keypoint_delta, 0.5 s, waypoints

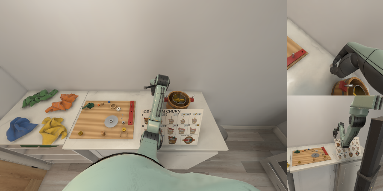R 76 656 612, 0 100 1, -10 -1 99, 6, tips 20 39 148, 21 74 150, 8 54 76, -13 52 68. Base. Head -25 49. Camera 872, 0 75 66, 100 0 0

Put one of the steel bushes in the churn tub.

R614453491498500503504501492t501508498i501492497m500499501r500500500 B500500500 E500500
